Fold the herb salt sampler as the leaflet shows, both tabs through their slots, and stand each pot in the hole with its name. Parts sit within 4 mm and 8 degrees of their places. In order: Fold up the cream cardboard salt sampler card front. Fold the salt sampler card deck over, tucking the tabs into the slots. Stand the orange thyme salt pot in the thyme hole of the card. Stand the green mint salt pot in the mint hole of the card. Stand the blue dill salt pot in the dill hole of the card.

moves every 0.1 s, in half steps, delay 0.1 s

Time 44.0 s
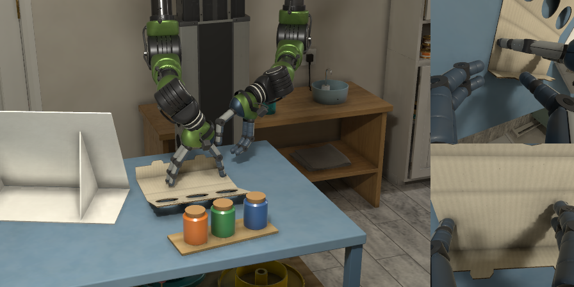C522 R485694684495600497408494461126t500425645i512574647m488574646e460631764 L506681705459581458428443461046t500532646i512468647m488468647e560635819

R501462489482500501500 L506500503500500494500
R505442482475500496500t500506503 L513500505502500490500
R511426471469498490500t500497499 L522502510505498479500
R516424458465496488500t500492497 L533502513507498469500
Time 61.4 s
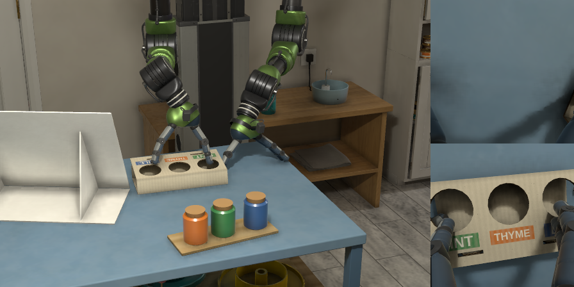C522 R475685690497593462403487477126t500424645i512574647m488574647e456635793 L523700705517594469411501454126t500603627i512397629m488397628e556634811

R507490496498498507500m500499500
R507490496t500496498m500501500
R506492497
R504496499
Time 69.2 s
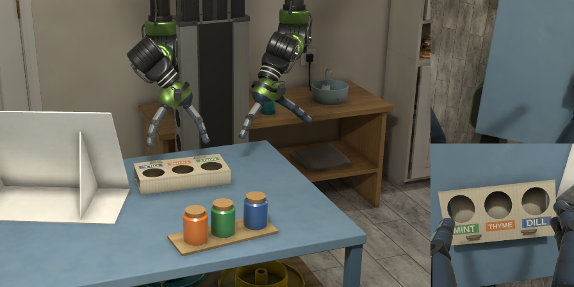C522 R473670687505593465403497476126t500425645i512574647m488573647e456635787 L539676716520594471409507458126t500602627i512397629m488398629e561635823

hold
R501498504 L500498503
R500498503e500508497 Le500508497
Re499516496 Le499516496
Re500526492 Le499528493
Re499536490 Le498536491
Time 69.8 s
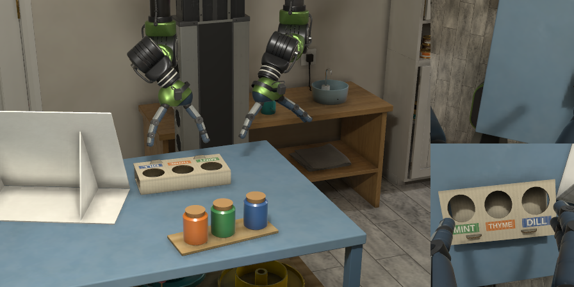C522 R473670687505593465403496476126t500425645i512574647m488573647e456636787 L539676716520594472409507458126t500602627i512397629m488398629e560636823

Re499542487 Le498542489
Re499548484 Le498548486
Re499550482 L500496503e498552486
Re500552479 Le496552484
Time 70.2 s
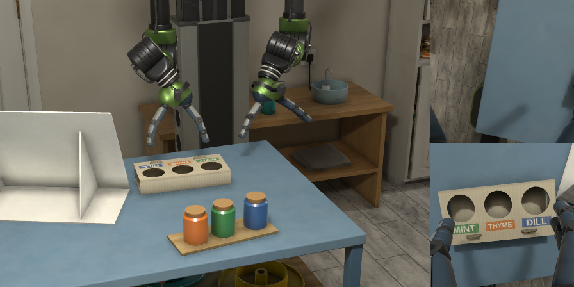C522 R473670687505593465403496476126t500425645i512574647m488573647e456645785 L539676716520594471409507458126t500602627i512397629m488398629e560645821

Re500550479 L500498503e498552483
Re500546479 Le497548481
Re499542482 L501500501e498542483
Re499534484 Le498534486
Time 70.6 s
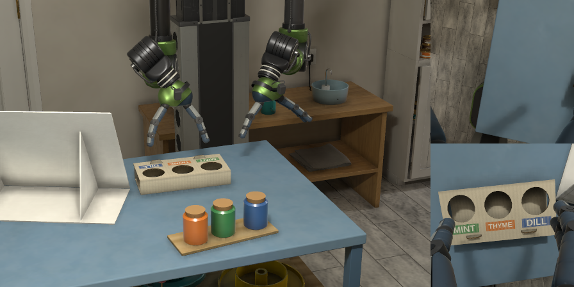C522 R473670687505593465403497476126t500425645i512574647m488573647e456652782 L539676716520594471409507458126t500602627i512397629m488398629e560652819

R500500503 L501502501
hold
L500500503
hold
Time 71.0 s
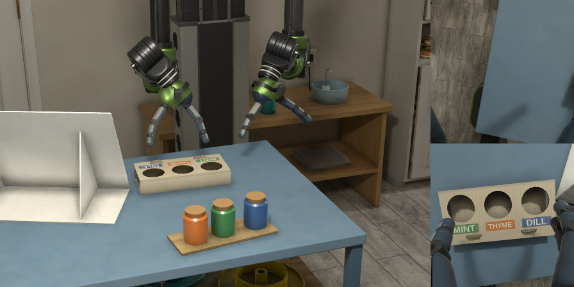C522 R473670687505593465403496476126t500425645i512574647m488573647e456655780 L539676716520594472409507458126t500602627i512397629m488398629e559655818

hold
R503498486500504500500t500503500i500497500m500497500
R507496466499508499500t500511500i500489500m500489500
R513494434499516499500t500512500i500488500m500488500
R517494406497522500500t500511500i500489500m500489500
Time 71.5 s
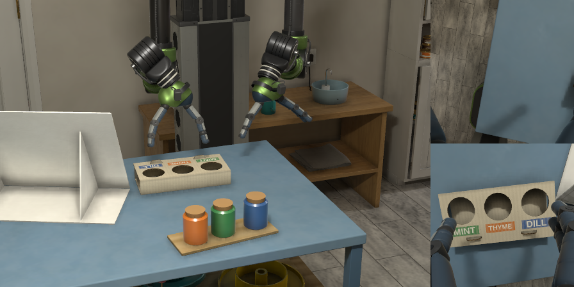C522 R473670685505593465403497478122t500430646i512569647m488569647e456655779 L539676716520594472409507458126t500602627i512397629m488398629e559655818

R522492385496528498500t500511500i500489500m500489500
R523490374496530498500t500511500i500489500m500489500
R526488368494532500500t500511500i500489500m500489500
R525488367494532500500t500503500i500498500m500498500
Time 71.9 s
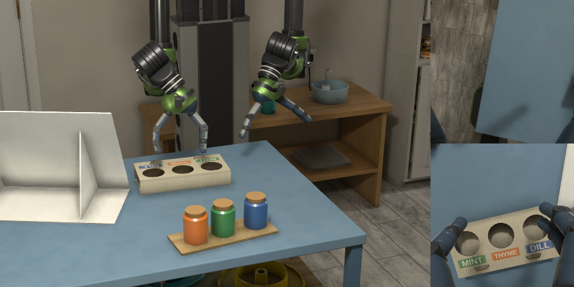C522 R476669668501593463400497491092t500445646i512554647m488554647e457652766 L539676716520594472409507458126t500602627i512397629m488398629e559655818

R526488365493532498500t500513500i500490500m500490500
R525488367493532498500t500502500i500499500m500499500
R525488367493534498500t500514499i500489500m500489500
R526488365494534500500t500498500i500500499m500501500
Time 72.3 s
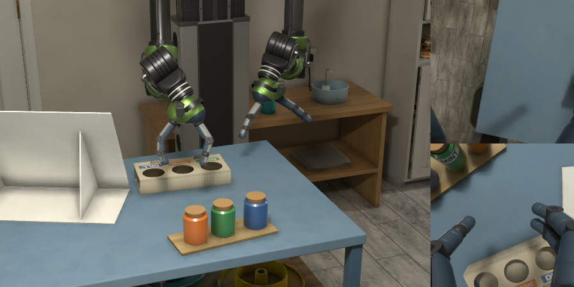C522 R479667644493592462401498512074t500455646i512546647m488546647e460644746 L539676716521594472409507458126t500602627i512397629m488398629e559655818

R525488364494534500500
R525488364493532498500i500504500
R523488368493532498500i500502500
R523488376494530497500
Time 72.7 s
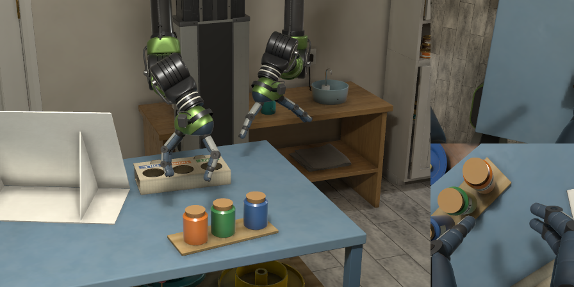C522 R482666624487592462404498528074t500454646i512545646m488545647e463636734 L539676716521594472409507458126t500602627i512397629m488398629e559655818

R519488399496524498500
R515490427496518498500
R508494458
hold
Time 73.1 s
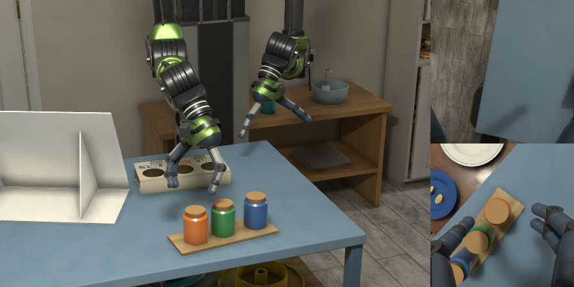C522 R485665606483591463409500541076t500453646i512546647m488546647e466623720 L539676716521594472409507458126t500602627i512397629m488398629e560655818

hold
hold
hold
hold
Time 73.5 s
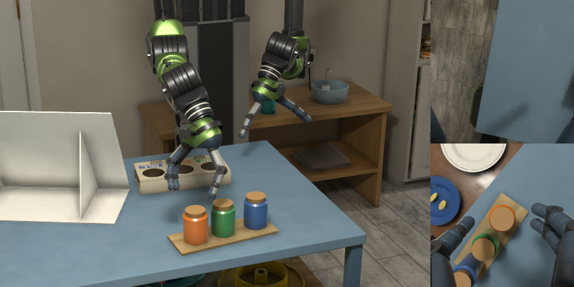C522 R486665603482591462410500543076t500453646i512546647m488546647e467621718 L539676716520594472409507458126t500602627i512397629m488398629e560655818

R504516504
R505536506499500501500
R507566507
R505584506
R503580506
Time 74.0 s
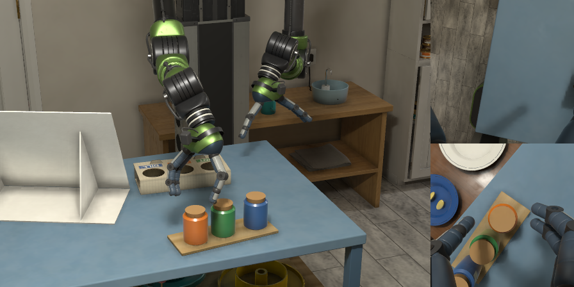C522 R486670604482591462410500543076t500453646i512546647m488546647e467621718 L539676716520594472409507458126t500602627i512397629m488398629e559655818

R501562504
R501536504
hold
hold
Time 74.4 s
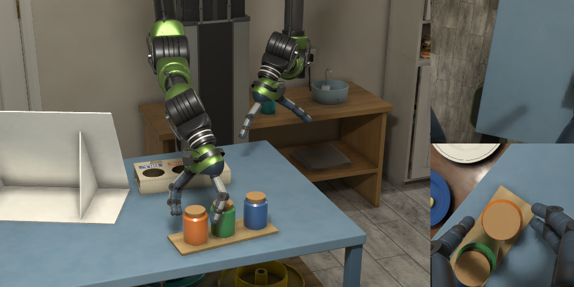C522 R486681604482590462410500543076t500453646i512546647m488546647e467621718 L539676716520594472409507458126t500602627i512397629m488398629e560655818

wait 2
R500498503
hold
Rt500504500i500495500m500496500
hold
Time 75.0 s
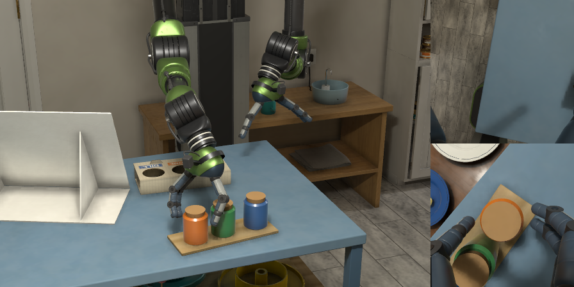C522 R486682604482590461410500543076t500453646i512546647m488546647e467621718 L539676716520594472409507458126t500602627i512397629m488398629e559655818

Ri500495500m500495500
Rt500504500i500495500m500495500
Rt500504500i500495500m500495500
Rt500505500i500495500m500495500
Rt500505500i500495500m500495500
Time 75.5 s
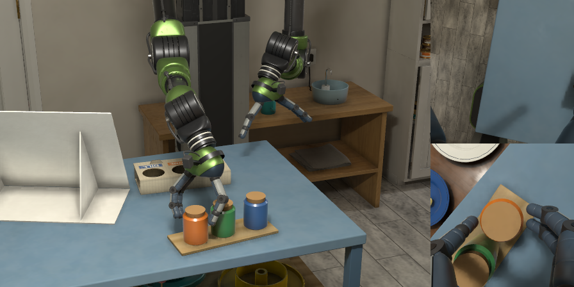C522 R486682604482590461410500543062t500460646i512538647m488539647e467621718 L539676716520594472409507458126t500602627i512397629m488398629e559655818

Rt500505500i500495500m500495500
Rt500505500i500495500m500495500
Rt500506500i500495500m500495500
Rt500500499i500495500m500494499
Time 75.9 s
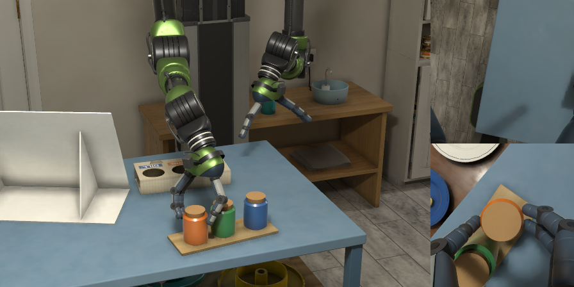C522 R486682604482590461410500543052t500465646i512533647m488534647e467621718 L539676716520594472409507458126t500602627i512397629m488398629e559655818

Rt500505499i500497500m500497499
Rt500513497i500492498m500491498
Rt500521495i500488497m500487497
Rt500522494i500486496m500485496
Ri500485496m500483496
Ri500484496
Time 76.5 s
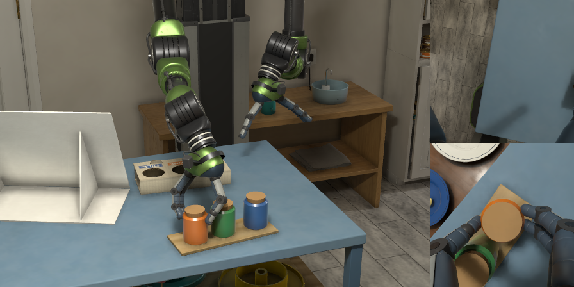C522 R486682604482590461410500543048t500467645i512531646m488532647e467621718 L539676716520594472409507458126t500602627i512397629m488398629e560655818

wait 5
R500496503
hold
R500486503
R500470503
R501442501
R503412503
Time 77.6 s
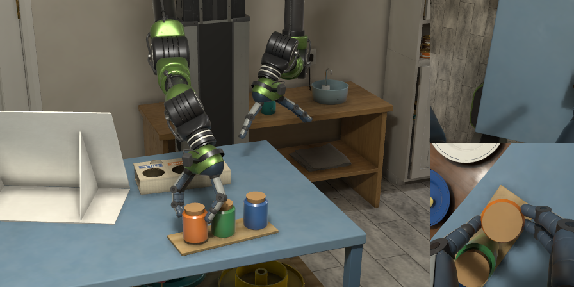C522 R486680604482590461410500543048t500467645i512531646m488532647e467621718 L539676716520594472409507458126t500602627i512397629m488398629e560655818

R501390516
R497382538
R491402570501500501500
R485438603
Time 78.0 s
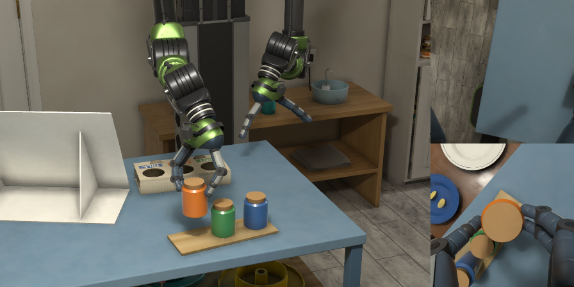C522 R486664606482590461410500543048t500467645i512531646m488532647e467623720 L539676716520594472409507458126t500602627i512397629m488398629e560655818

R481470628
R478490642
R478498648
R478502648
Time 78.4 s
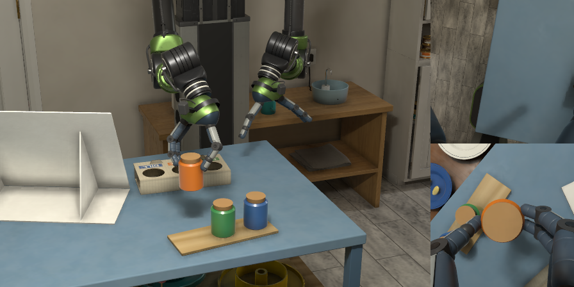C522 R484658626482590461410500543048t500467645i512531646m488532647e465636733 L539676716520594472409507458126t500602627i512397629m488398629e560655818

R478504648
R479504646
R479504649
R479504649
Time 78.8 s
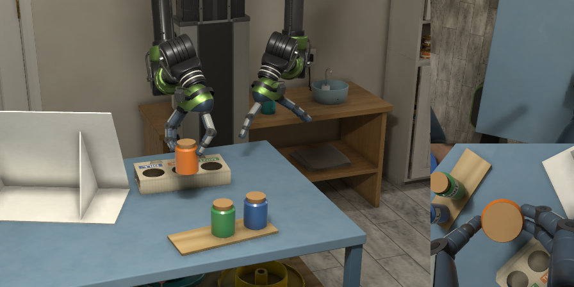C522 R480659652482590461410500543048t500467645i512531646m488532647e462649757 L539676716520594472409507458126t500602627i512397629m488398629e560655818

R479504646
R479504643
R481504628
R485502603
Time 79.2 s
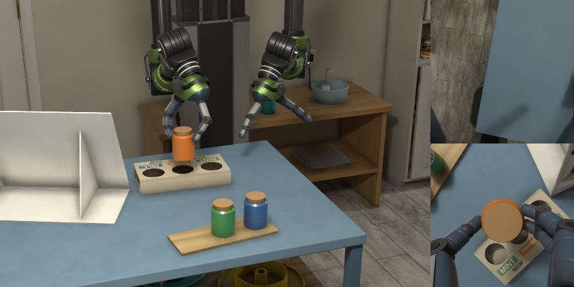C522 R477660674481590461410500543048t500467645i512531646m488532647e459654776 L539676716520594472409507458126t500602627i512397629m488398629e559655818

R490502569
hold
R498500515500498500500
hold
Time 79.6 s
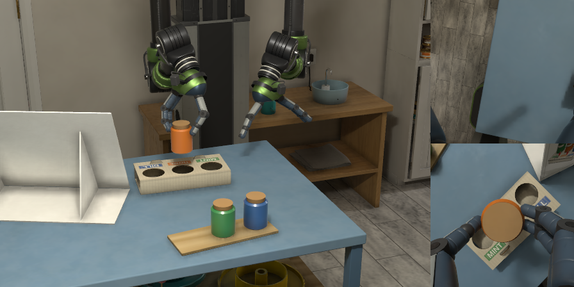C522 R476660682481590461410500543048t500467645i512531646m488532647e457655784 L539676716520594472409507458126t500602627i512397629m488398629e559655818

hold
hold
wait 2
R501512504
R503528506
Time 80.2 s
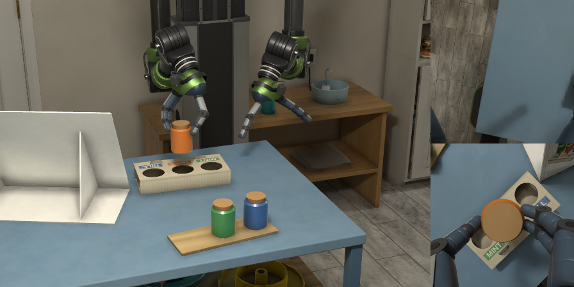C522 R476660683482590461409500542048t500467645i512531646m488532647e457655784 L539676716520594472409507458126t500602627i512397629m488398629e559655818

R502548509
R502558509
R501560507
R501554504
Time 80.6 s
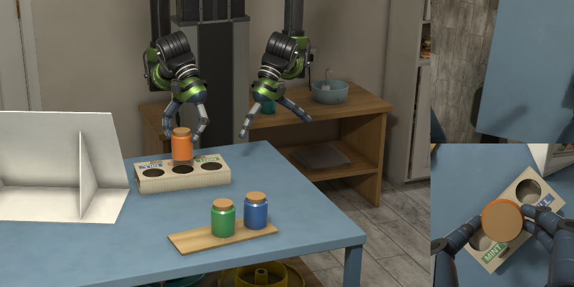C522 R476668683482590461409500542048t500467645i512531646m488532647e456655790 L539676716520594472409507458126t500602627i512397629m488398629e559655818

R500546503
R500542503
R499544501
R499546501
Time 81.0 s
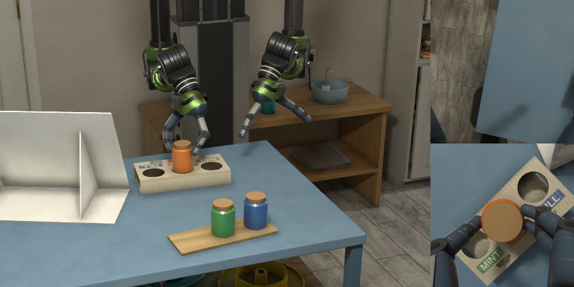C522 R476675683482590461409500542048t500467645i512531646m488532647e456655792 L539676716520594472409507458126t500602627i512397629m488398629e559655818

R499540501
R500530503
hold
hold
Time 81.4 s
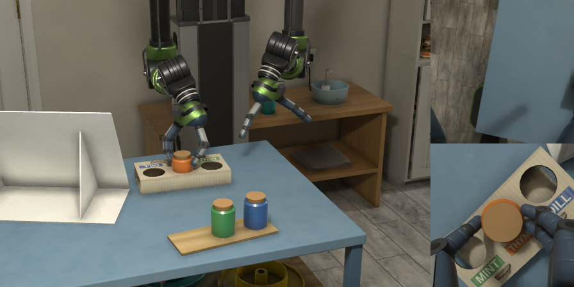C522 R476682683482590461409500542048t500467645i512531646m488532647e455655794 L539676716520594472409507458126t500602627i512397629m488398629e559655818

hold
R500500503
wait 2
Rt500510498i500492498m500491498
Rt500501500i500499500m500500501
Rt500499500i500501500m500501500
Rt500498500i500503500m500503500
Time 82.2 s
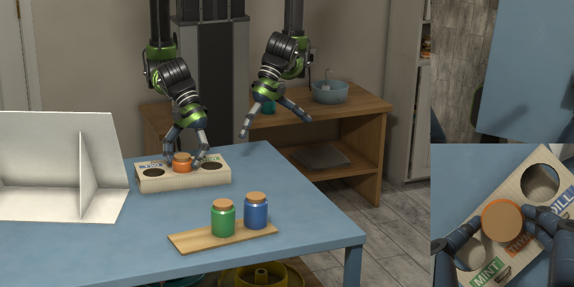C522 R476683683482590461409500542050t500465645i512532646m488534647e455655795 L539676716520594472409507458126t500602627i512397629m488398629e559655818

Rt500497500i500504500m500504500
Rt500492500i500508500m500508500
Rt500487500i500512500m500511500
Rt500491500
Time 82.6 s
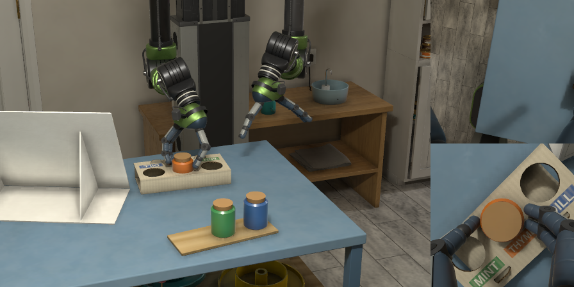C522 R476684683482590461409500542062t500460645i512538646m488539647e455655795 L539676716520594472409507458126t500602627i512397629m488398629e559655818

hold
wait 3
R500492500
R501478501
R501458501
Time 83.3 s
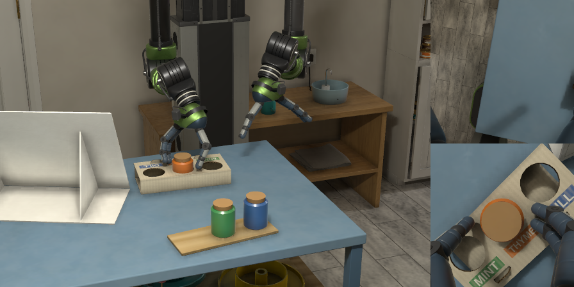C522 R476683683482590461409500542076t500453645i512546646m488546647e455655795 L539676716520594472409507458126t500602627i512397629m488398629e559655818

R501434501
R503418492
R510410475
R522422447
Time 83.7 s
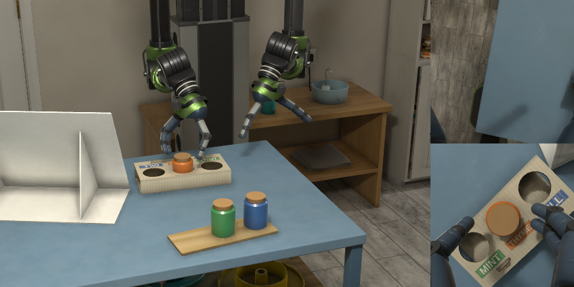C522 R476675683482590461409500542076t500453645i512546646m488546647e456655791 L539676716520594472409507458126t500602627i512397629m488398629e559655818

R534448415
R543474390
R548488378
R550494373500502500500
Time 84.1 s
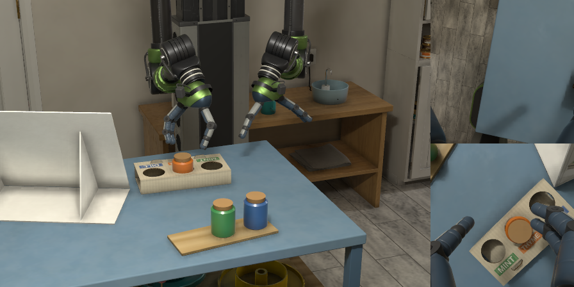C522 R481665669482590461409500542076t500453645i512546646m488546647e460653771 L539676716520594472409507458126t500602627i512397629m488398629e559655818

R550496373
R550496373
R550496373
R548496372
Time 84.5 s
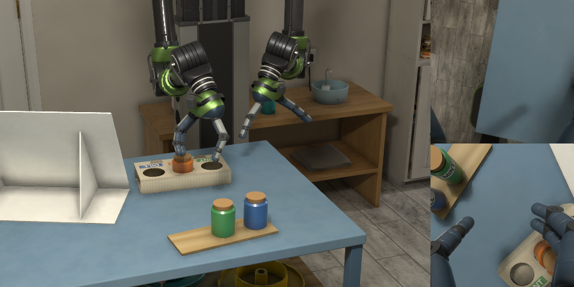C522 R488665650481591462410499543076t500453645i512546646m488546647e464649756 L539676716520594472409507458126t500602627i512397629m488398629e559655818

R548496372
R550496373
R550498376
R543498393
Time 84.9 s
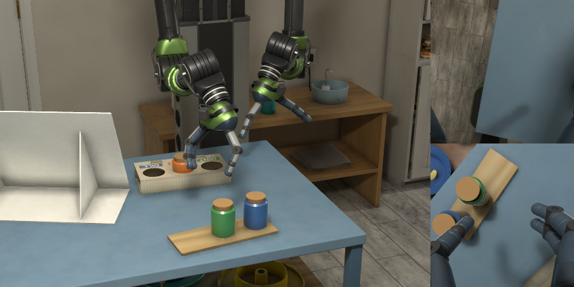C522 R496665626481591462410499543076t500453645i512546646m488546647e471635734 L539676716521594472409507458126t500602627i512397629m488398629e559655818

R532498417
R521496446
hold
R505498490
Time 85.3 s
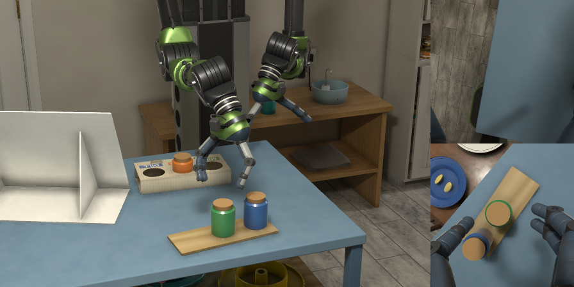C522 R501665614481591462410499543076t500453645i512546646m488546647e474627725 L539676716520594472409507458126t500602627i512397629m488398629e559655818

R501498499
hold
hold
R501516501
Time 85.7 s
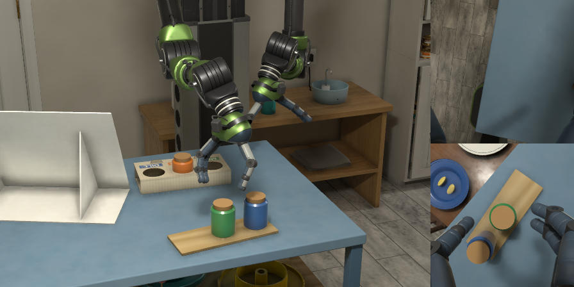C522 R502665612481590462410500543076t500453645i512546646m488546647e474626724 L539676716520594472409507458126t500602627i512397629m488398629e560655818

R501536501
R500566503
R500584503
R500580503
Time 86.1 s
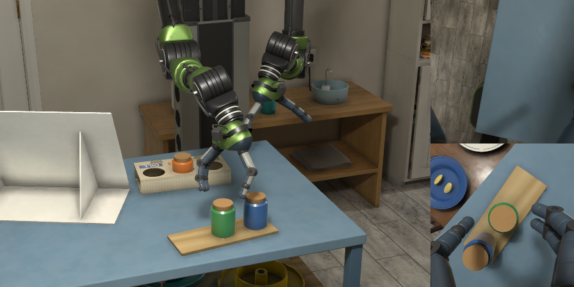C522 R502673612481591462410500543076t500453645i512546646m488546647e474626724 L539676716520594472409507458126t500602627i512397629m488398629e559655818

R500564503
R500538503
hold
hold
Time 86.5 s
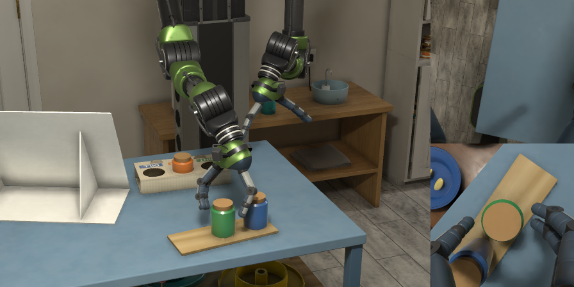C522 R502682612481590462410500543076t500453645i512546646m488546647e474626725 L539676716520594472409507458126t500602627i512397629m488398629e560655818

hold
hold
Rt500505500i500495500m500496500
Rm500495500
Rt500505500i500495500
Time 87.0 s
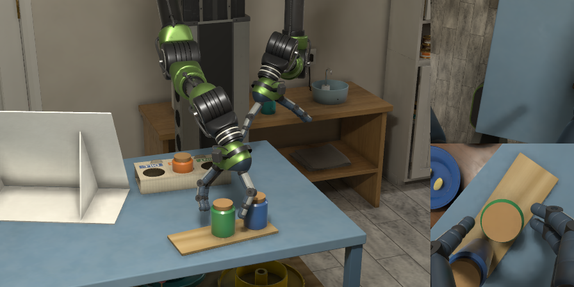C522 R502682612481590462410500543070t500456645i512543646m488544647e474626725 L539676716520594472409507458126t500602627i512397629m488398629e559655818

Rt500505500i500495500m500495500
Rt500505500i500495500m500495500
Rt500505500i500495500m500495500
Rt500505500i500495500m500495500
Rt500505500i500495500m500495500
